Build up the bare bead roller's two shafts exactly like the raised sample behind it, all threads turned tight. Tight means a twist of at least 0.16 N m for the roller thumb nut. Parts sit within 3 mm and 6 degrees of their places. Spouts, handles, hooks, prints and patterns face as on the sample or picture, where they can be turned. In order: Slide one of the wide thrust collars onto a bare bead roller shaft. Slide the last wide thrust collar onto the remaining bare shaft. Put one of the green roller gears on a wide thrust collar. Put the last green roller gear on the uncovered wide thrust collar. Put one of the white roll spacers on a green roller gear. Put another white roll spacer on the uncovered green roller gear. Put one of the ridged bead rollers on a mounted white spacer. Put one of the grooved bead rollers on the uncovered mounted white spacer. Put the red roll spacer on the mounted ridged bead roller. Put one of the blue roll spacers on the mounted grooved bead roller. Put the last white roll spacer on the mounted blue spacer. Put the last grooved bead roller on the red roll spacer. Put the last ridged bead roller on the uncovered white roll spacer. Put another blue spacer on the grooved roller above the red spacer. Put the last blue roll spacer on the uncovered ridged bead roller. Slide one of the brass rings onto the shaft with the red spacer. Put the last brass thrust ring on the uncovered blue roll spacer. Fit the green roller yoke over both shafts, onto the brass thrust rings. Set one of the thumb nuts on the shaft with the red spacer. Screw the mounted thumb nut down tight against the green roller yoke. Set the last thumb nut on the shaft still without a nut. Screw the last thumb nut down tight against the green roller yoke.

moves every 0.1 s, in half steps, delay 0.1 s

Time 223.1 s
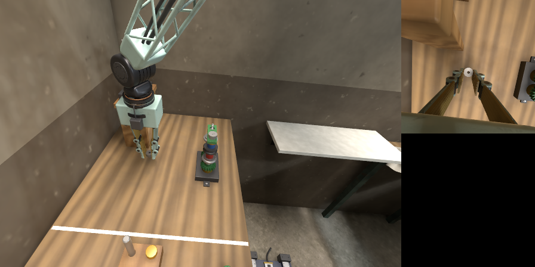C537 R463621378500600508600500498027e534458318

R557434501498466499500
R561446503497464498500
R562444504498464496500
R561446503499464497500
R562446504499464497500
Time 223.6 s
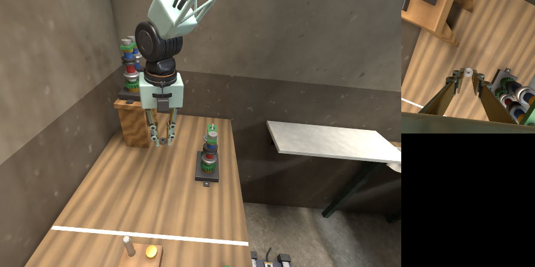C537 R479605378496600507595501531027e549442315

R562446504499464497500
R561444503499464497500
R561444503499464497500
R561444503498462496500
R563448502498462496500
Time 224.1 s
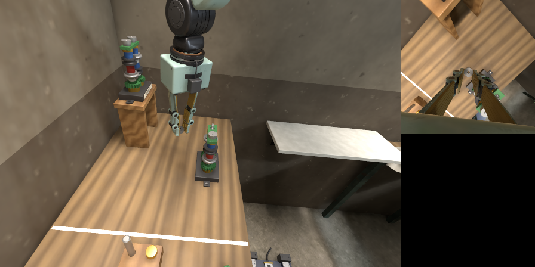C537 R495590379494600506579501561027e565430310

R563452502499464497500
R567460504499464497500
R568466503499464497500
R570478504499466497500
R568486503499468497500
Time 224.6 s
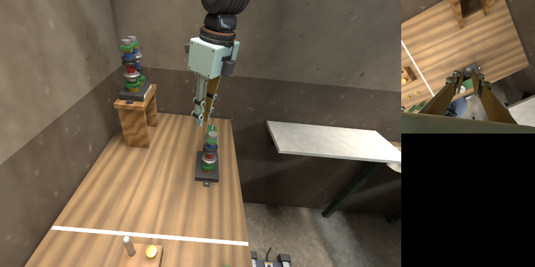C537 R513580379493600504555501584027e579422307

R555494502499474497500
R536500502499482497500
R518502501
R504502500499498497500
hold
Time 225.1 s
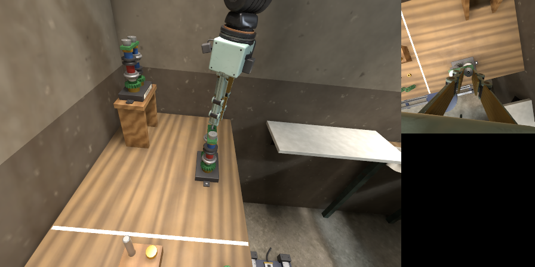C537 R522580380493600502542501591027e583420307

hold
R500506500
R501514498
R500518500
R500516500
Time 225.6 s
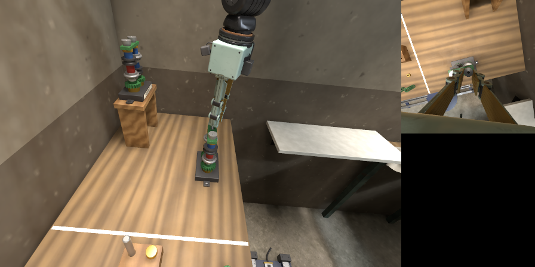C537 R522583380494600502542501591027e582421308

R500516500
R500518500
R500512500
hold
hold
R500502500500500500510
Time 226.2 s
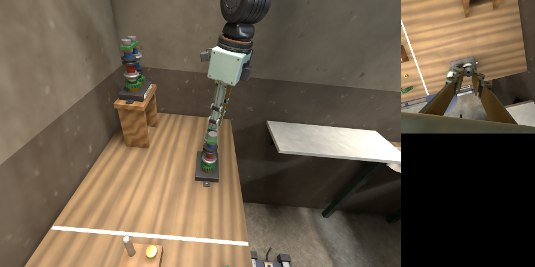C537 R522585380494600503542500591027e581422309

hold
R500502500
hold
R499500502499494497500
R494498503499488495500
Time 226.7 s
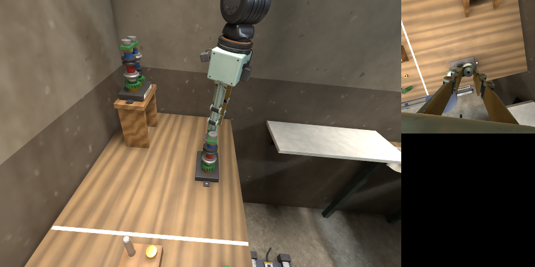C537 R522586380494600503542500591037e581422309

R491498504497482494500
R491496504496480491500
R494498503498474492500
R495500501500464496500
R500500500500450500500
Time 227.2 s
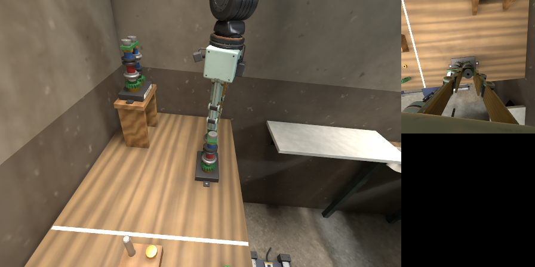C537 R520585381500600500523500597037e577425311

R502500501499434502500
R502500501500426500500
R500500500500424500500
R498500499500422500500
R500500500500422500500
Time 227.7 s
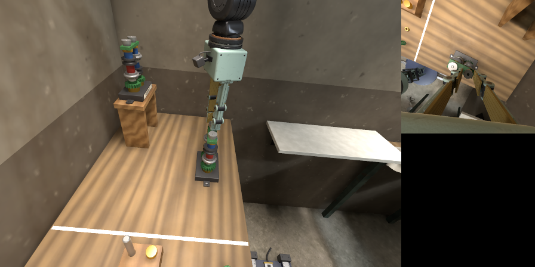C537 R520585381500600500460500592037e577425311

R500500500500424500500
R500500500500424500500
R500500500500422500500
R500500500500422500500
R500500500500424500500
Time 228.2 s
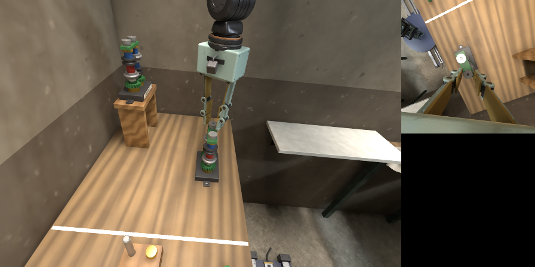C537 R520585381500600500409501542037e577425311

R500500500500424500500
R500500500500424500500
R500500500500424500500
R500500500500430500500
R500500500500442500500
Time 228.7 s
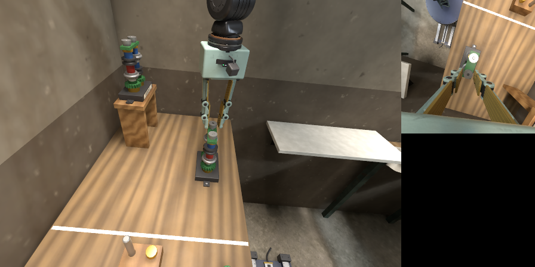C537 R520585381501600500404501473037e577425311

R500500500500462500500
R500500500500482500500
hold
hold
R500500500500502500477
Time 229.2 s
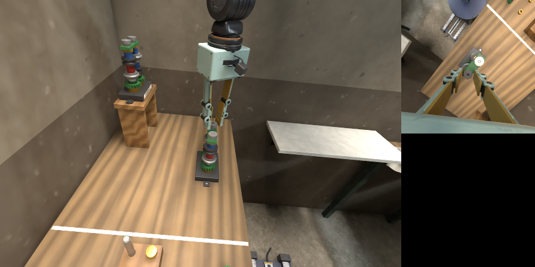C537 R520585381501600500413501451037e577424311

hold
hold
hold
hold
hold
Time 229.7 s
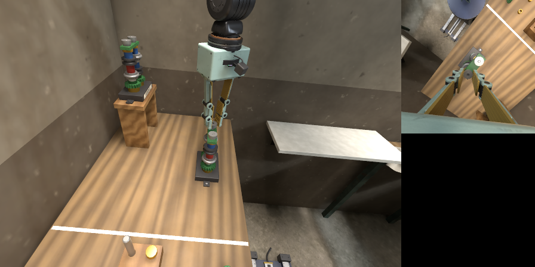C537 R520585381501600500413501451028e577424311

R500500500500512500500
R500500500500532500500
R500500500500554500500
R500500500500570500500
R500500500500580500500
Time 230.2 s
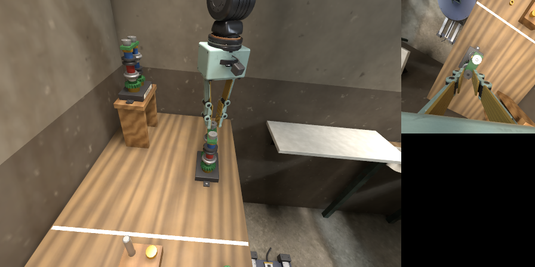C537 R520585381501600500402501479027e577425311

R500500500500582500500
R500500500500582500500
R502500501500584500500
R502500501500584500500
R500500500500582500500
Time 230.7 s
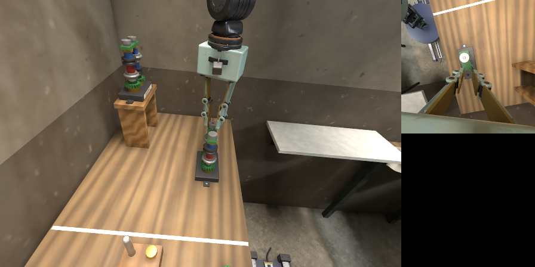C537 R520585381500600500415500553027e577425311

R500500500500582500500
R500500500500584500500
R502500501500584500500
R502500501500582500500
R502500501500582500500
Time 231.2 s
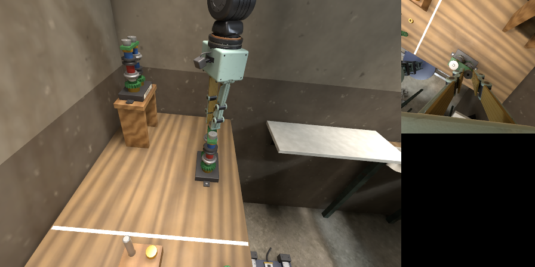C537 R520585381500600499476500597027e577425311

R500500500500584500500
R500500500500584500500
R500500500500582500500
R502500501500582500500
R500500500500584500500
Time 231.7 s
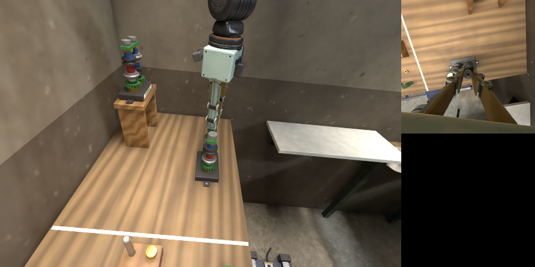C537 R520585381500600500551501586027e577424311

R500500500500584500500
R500502500500582500500
R500502500500582500500
R500502500500582500500
R500502500500584500500
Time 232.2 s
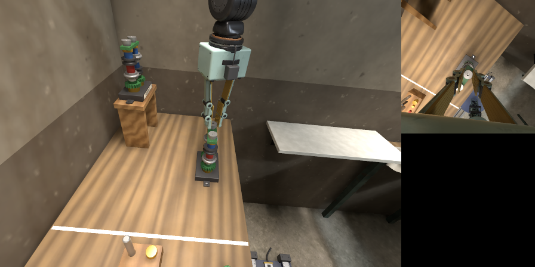C537 R520585381500600500596500526027e577424311

R500502500500584500500
R500502500500582500500
R500502500500582500500
R500502500500584500500
R500502500500584500500
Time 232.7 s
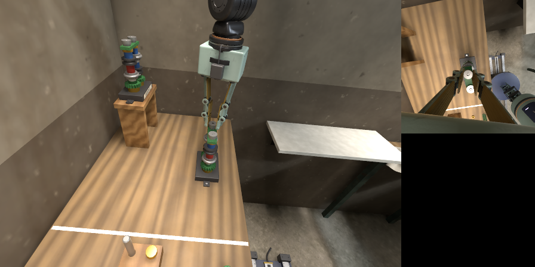C537 R520585381500600500587500451027e577424311

R500502500500582500500
R500502500500582500500
R500502500500584500500
R500502500500584500500
R500502500500584500500
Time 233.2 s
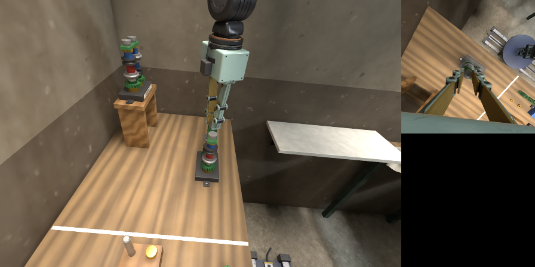C537 R520585381500600500528500404027e577424311

R500502500500582500500
R500502500500582500500
R500502500500582500500
R500502500500574500500
R500502500500560500500
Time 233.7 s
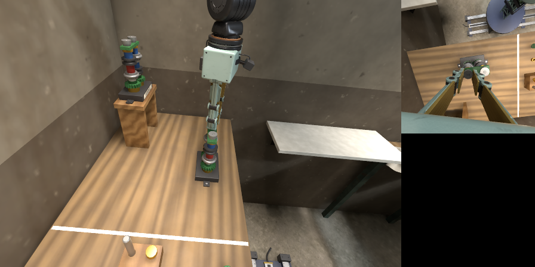C537 R520585381501600500454500411027e577425311

R500502500500536500500
hold
hold
R500502500500500500510
hold
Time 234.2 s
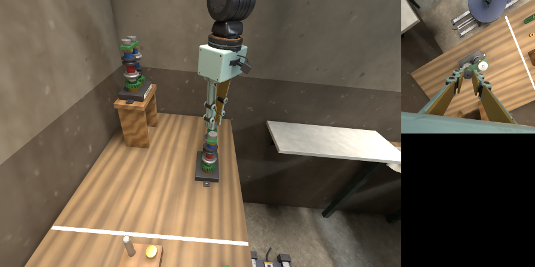C537 R520585381500600500435500424027e577425311

hold
hold
R500498500500498500500
R500498500500482500500
R500500500500460500500
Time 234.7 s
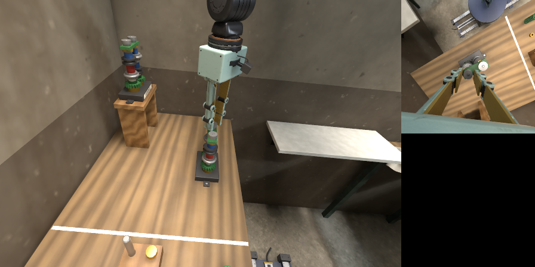C537 R520586381500600500439500421037e577425311

R500500500500438500500
R500500500500424500500
R500500500500418500500
R499500502500418500500
R499500502500418500500
